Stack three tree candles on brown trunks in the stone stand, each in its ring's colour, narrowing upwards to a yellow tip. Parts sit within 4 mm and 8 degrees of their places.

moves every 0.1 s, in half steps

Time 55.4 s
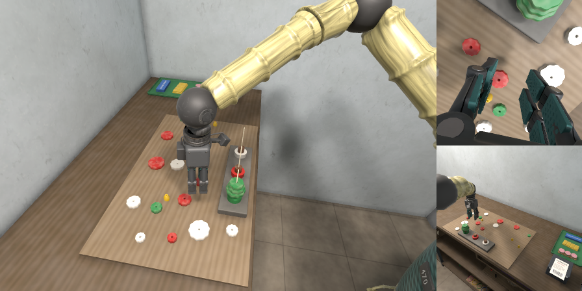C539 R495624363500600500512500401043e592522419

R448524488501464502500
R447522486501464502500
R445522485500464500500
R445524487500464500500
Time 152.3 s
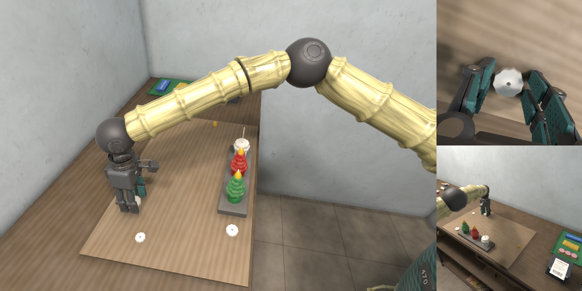C539 R448643360500600500489500401049e558551395

hold
hold
hold
R499498498500500500492
hold
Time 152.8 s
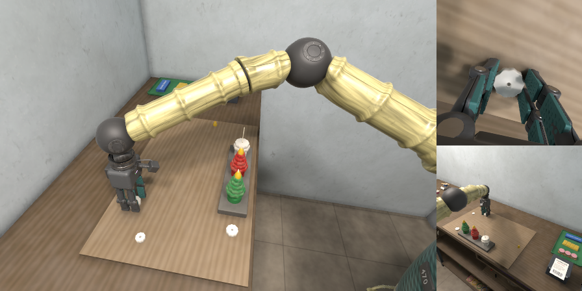C539 R448643360500600500489500401039e558551395

R500500500
hold
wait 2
R500488500
R503474501
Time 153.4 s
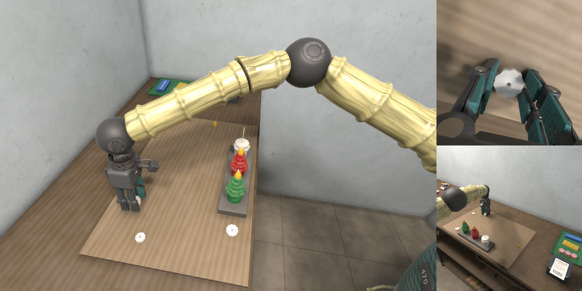C539 R448643361500600500489500401039e558550395

R520458512
R540452525
R561448540e555448553
R575454550e566450564
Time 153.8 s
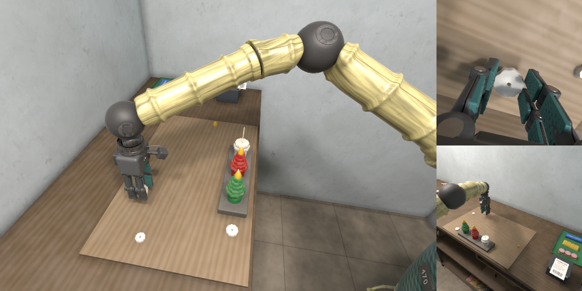C539 R456633365500600500489500401039e565541402

R581460554500502500500e574452568
R584464555e574456563
R584464555e575460561
R585462557499502498500e578462557
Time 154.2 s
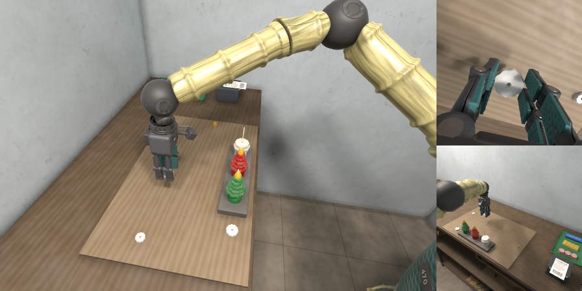C539 R474625377499600500489500401039e582531416

R585462557e581466554
R584464555501502497500e582470551
R584464555501502497500e584474549
R584464555e585478548
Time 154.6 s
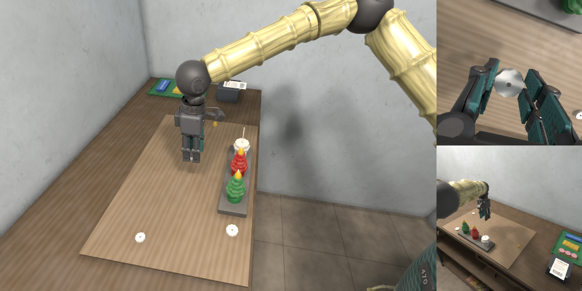C539 R492617389499600500487500401039e601524428

R584464555499502498500e589482547
R585464557e590484544
R585464557501502497500e591488541
R584466555501502497500e593494539
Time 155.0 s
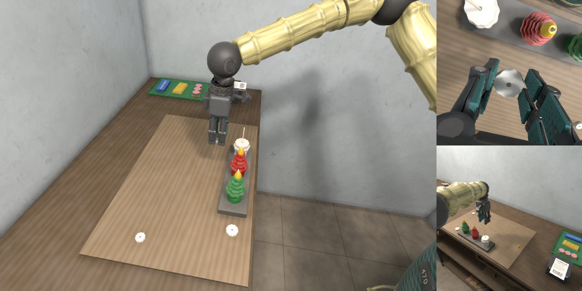C539 R510610401499600500486500401039e621520438

R581472554e589500536
R576478552e586504533
R561486541e566506526
R543496528
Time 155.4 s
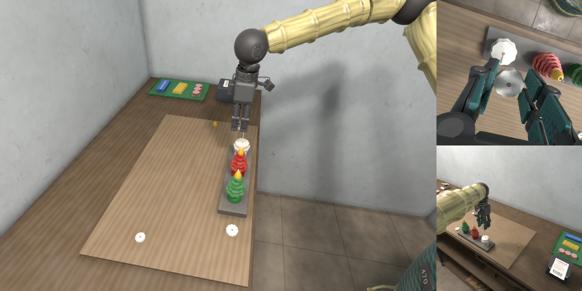C539 R526605412499600500485500401039e639521445

R526502518
R514504509
R507502506
hold
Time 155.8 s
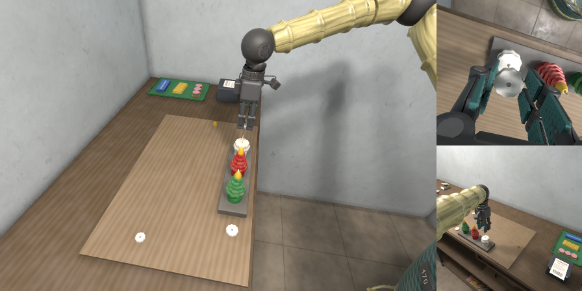C539 R530606414500600500485500401039e643522446

hold
hold
R499508498
R501516497
R501526497
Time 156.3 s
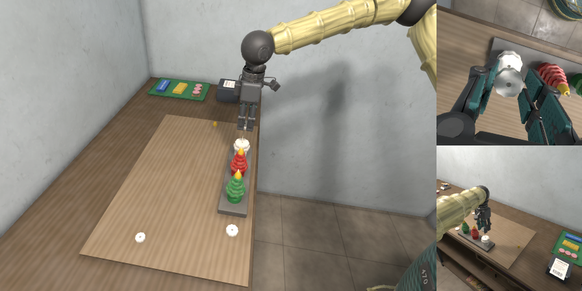C539 R530607414500600500485500401039e643522447

R500536500
R499550498e489520511
R499558498e488524513
R500550500
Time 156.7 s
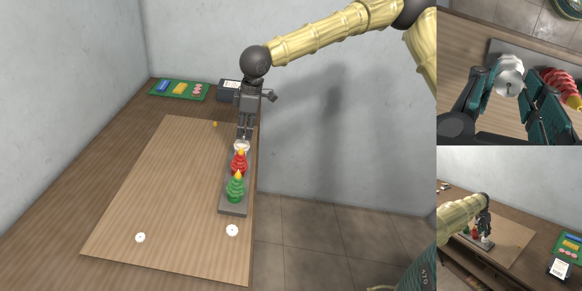C539 R530618414500600500485500401039e640526448

R500536500
R501522497
R501514497
R500508500
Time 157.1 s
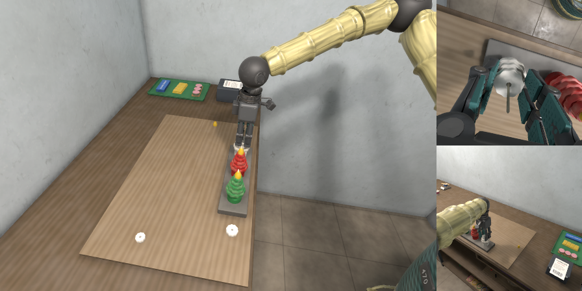C539 R531623414500600500485500401039e639527449

hold
hold
R499500498
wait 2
R500500500
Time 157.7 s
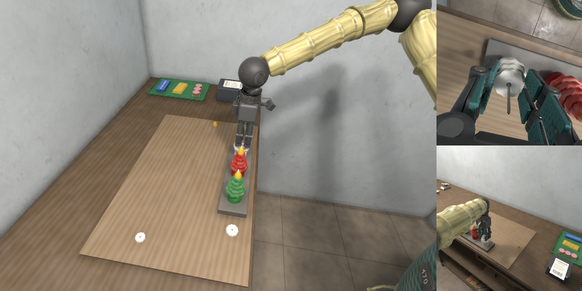C539 R530624414500600500485500401039e639527449

R500500500500500500512
hold
hold
hold
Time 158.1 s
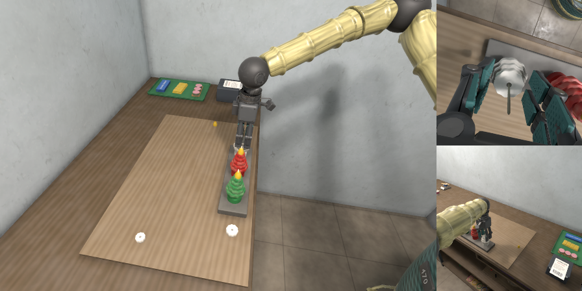C539 R530624414500600500485500401051e639527449

R499494498
R499484498
R501466497500500500492
R502438499
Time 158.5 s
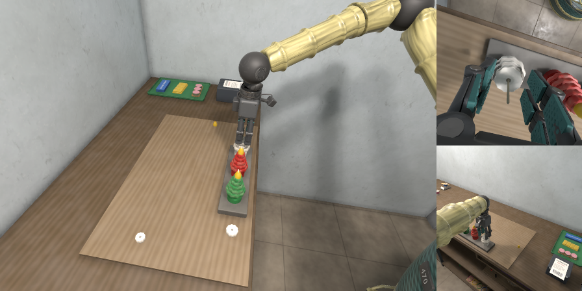C539 R530620414500600500485500401046e640526448

R499418498e520478492
R499412492e517478489
R498424477500502500500e509474484
R493444449e490468476
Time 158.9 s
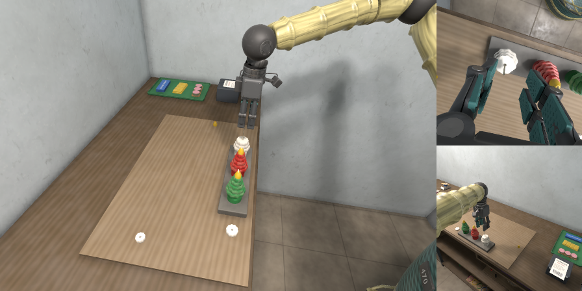C539 R530601411500600500484500401043e643521446

R489464423e475466469
R485484403500502500500e460466464
R486496394500504500500e454468460
R485500392500504500500e451468457
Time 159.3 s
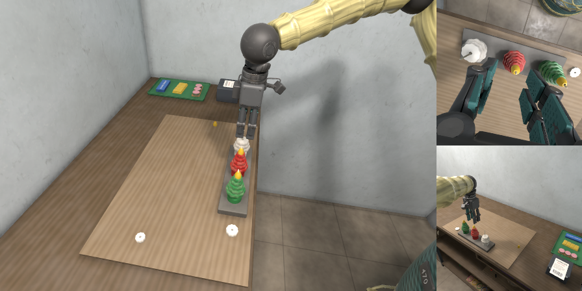C539 R527598390500600501483501402043e636513438

R485500392498504501500e448470454
R485500390497504499500e447470452
R485504392e446474450
R487516391498504501500e443478447
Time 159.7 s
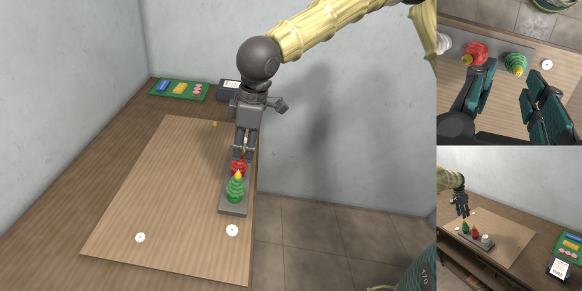C539 R524599367500600500480500402043e624506427

R488528399e442484450
R489548407498504501500e436492452
R488566419e433502455
R490584435498502501500e434512464
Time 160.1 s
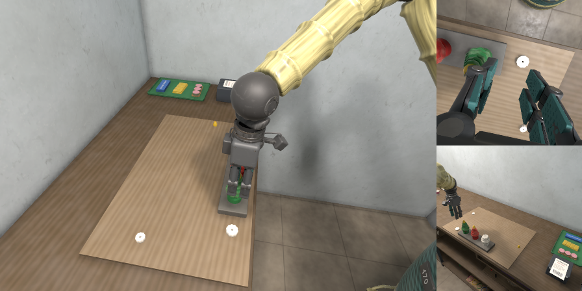C539 R522610348500600500478500403043e610504416

R494594453500504500500e437520471
R496598469e442526478
R496588480498502501500e450524483
R499570486498502501500e463520487
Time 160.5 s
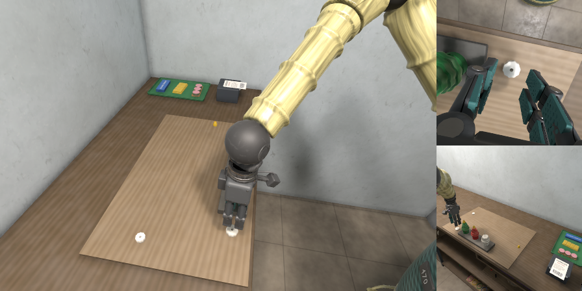C539 R521630341501600500475500403043e597508410

R501548491e475514491
R500528494e485510495
R499514496
hold
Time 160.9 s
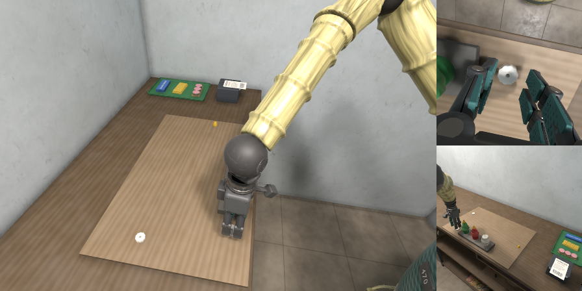C539 R521636340500600500475500403043e593511408

hold
hold
R501510502
R501520502
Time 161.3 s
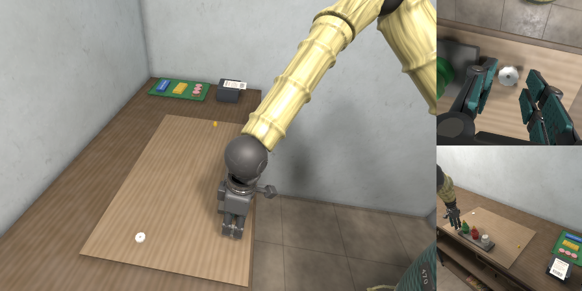C539 R521637340500600500475500403043e593511408

R498528501
R497528499
R500522500
R502514499
